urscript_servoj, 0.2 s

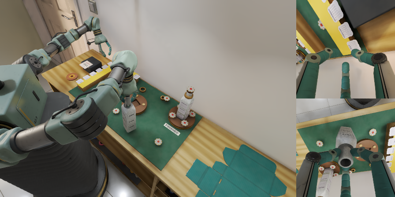R joints 115 9 -103 81 -96 103 128, 501 17 276, 0 0 -100, 2 100 0, 23, tips 0 -19 146, 17 10 146, -17 10 146. L joints 30 74 -4 54 -134 130 53, 385 646 132, 23 -45 -86, -55 67 -50, 30, tips 0 22 147, 20 -12 146, -20 -12 147. Torso joints 326. Base. Camera 479 -511 898, 15 64 -75, 98 -18 4
servoj([2.0127, 0.1504, -1.7950, 1.4173, -1.6719, 1.7989, 2.2332]) # right
rq_move(214) # right
set_thumb([0.000, -0.019, 0.146]) # right
set_index([0.017, 0.010, 0.146]) # right
set_middle([-0.017, 0.010, 0.146]) # right
servoj([0.5170, 1.2946, -0.0704, 0.9431, -2.3318, 2.2764, 0.9316]) # left
rq_move(201) # left
set_thumb([0.000, 0.022, 0.147]) # left
set_index([0.020, -0.012, 0.146]) # left
set_middle([-0.020, -0.012, 0.147]) # left
set_torso([0.326])
set_base([0.000, 0.000, 0.0000])

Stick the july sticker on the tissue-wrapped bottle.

servoj([2.0136, 0.1584, -1.7948, 1.4208, -1.6711, 1.7989, 2.2284]) # right
rq_move(240) # right
set_thumb([0.000, 0.001, 0.135]) # right
set_index([-0.006, -0.004, 0.131]) # right
set_middle([0.010, -0.005, 0.129]) # right
servoj([0.5054, 1.2956, -0.0583, 0.9606, -2.3300, 2.2746, 0.9467]) # left
rq_move(202) # left
set_base([-0.004, 0.009, -0.0184])
